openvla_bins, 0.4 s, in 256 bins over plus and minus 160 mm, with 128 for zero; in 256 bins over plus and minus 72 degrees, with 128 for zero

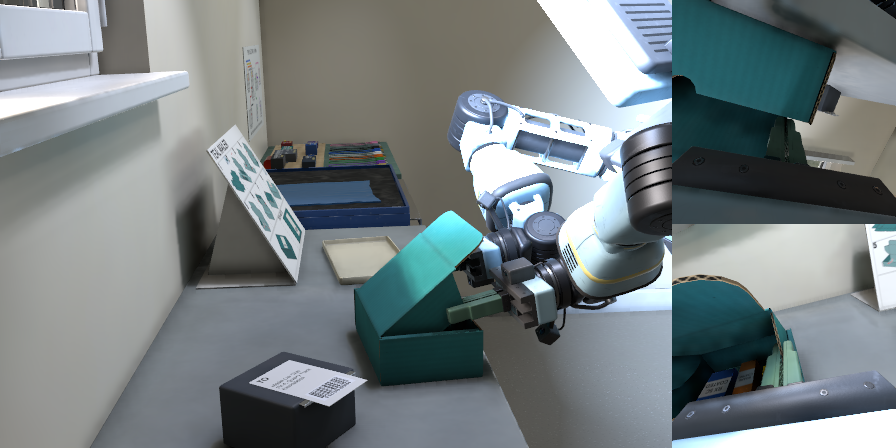R 130 74 1260, -97 23 -6, -10 -18 98, 2. L 160 119 1075, -96 25 -11, 19 28 -94, 2. Base. Camera 1282, -4 -97 -23

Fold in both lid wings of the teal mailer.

128 128 128 128 128 128 0 128 128 128 128 128 128 100 128 128 128
